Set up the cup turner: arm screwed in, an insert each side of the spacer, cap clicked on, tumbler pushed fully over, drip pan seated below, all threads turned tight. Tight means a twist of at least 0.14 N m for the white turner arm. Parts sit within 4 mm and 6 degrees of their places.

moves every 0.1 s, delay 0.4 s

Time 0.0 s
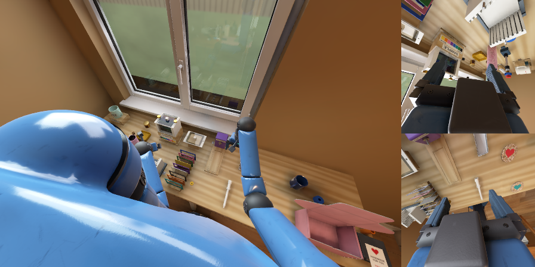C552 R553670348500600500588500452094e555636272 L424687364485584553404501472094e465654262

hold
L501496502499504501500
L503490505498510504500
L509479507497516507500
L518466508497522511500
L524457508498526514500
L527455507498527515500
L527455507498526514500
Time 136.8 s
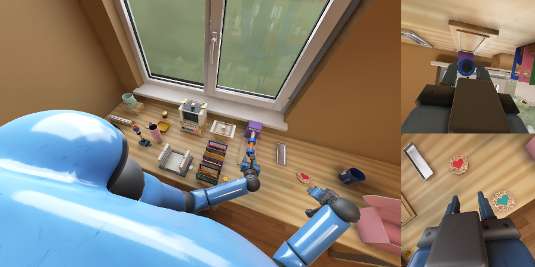C552 R644677293537584540569505427045e563654223 L577689345528555578406500534037e484651276

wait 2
L501500503
L502500506
L502499507
L502499507
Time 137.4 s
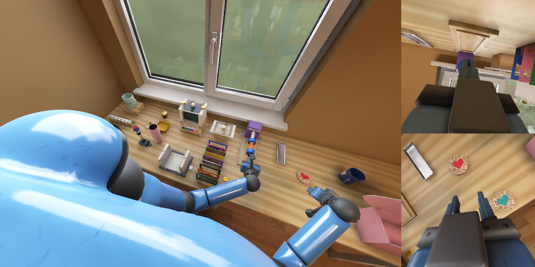C552 R644677293537584540569505427045e563654223 L578689345528555578406500534004e484651276

L502500506
L502499507
L503499510
L504500512
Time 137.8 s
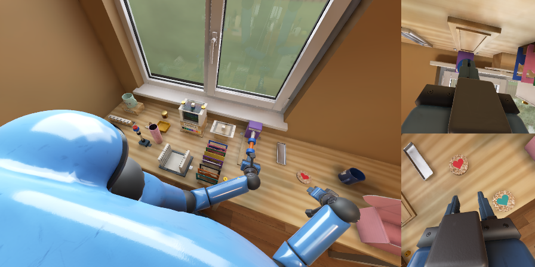C552 R644677293537584540569505427045e563654223 L578688348528555579406500534004e486651277

L504501511
hold
hold
L500500500
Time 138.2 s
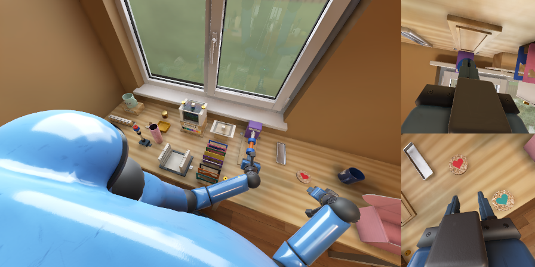C552 R644677293537584541569505427045e563654224 L579688350528555578406500534004e487650279

L495500488501500499540
L489501475500499499540
R499500501500499500533 L485496470498498497540
R496502509502497499500 L480488483494493490540
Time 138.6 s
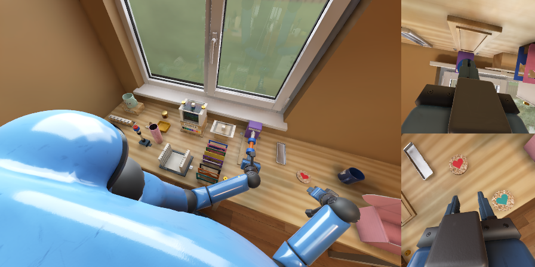C552 R644677293537584541569505427045e563654224 L579688350528555578406500534004e487650279

R494507521504494498500 L476480502489487482540
R491514536505489496500 L473475515485484476540
R489518549507485494500 L471473520484482473540
R487520555508484494500 L470473521484481472540
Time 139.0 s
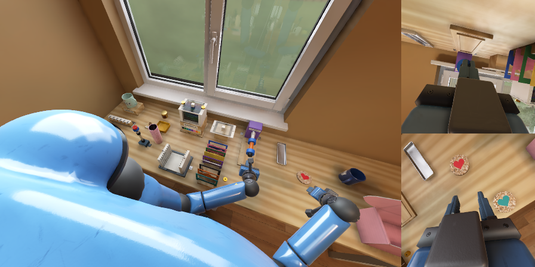C552 R644677294537584541569505428045e563654223 L573687339529556578405505532008e480652274

R486519555508485493500 L469473520484482472530
R485518553508485492500 L468475519484482471500
R486517549507486493500 L467479518484481471500
R489513538506490494500 L466483519484481472500
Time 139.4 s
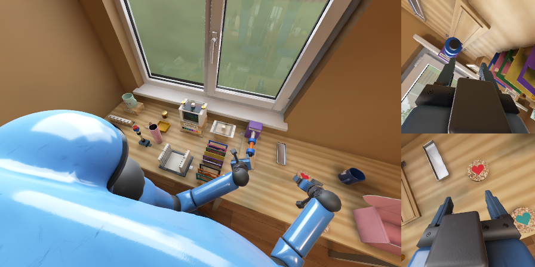C552 R640684311533577554581506442078e563654224 L561676345532562572410544502065e471654273

R492508526504494496500 L467486520484481472500
R496504513502497498500 L466489520484480472500
L466492520484480473500
L466494519484480473500
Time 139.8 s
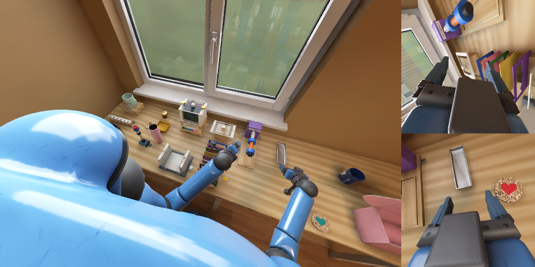C552 R634692332528568567591502459078e567653231 L549667353539563567437572469088e463654270

L465496519483480473500
L464496519483480473500
L464496519483480474500
L463497517483480474500
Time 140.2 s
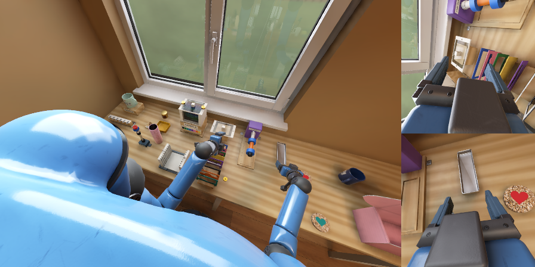C552 R632694339527565571594500465078e568652233 L532661362548560564491575435088e459654266

L462497516484481473500
L462497515484481472500
L462496514483482472500
L461496513483482472500
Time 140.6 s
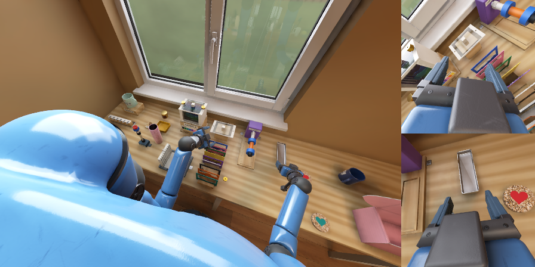C552 R632694339527565571594500465078e568652233 L518660370552557564536553423088e459654263

L463497512485484473500
L478498507491490483500
L493499502
hold
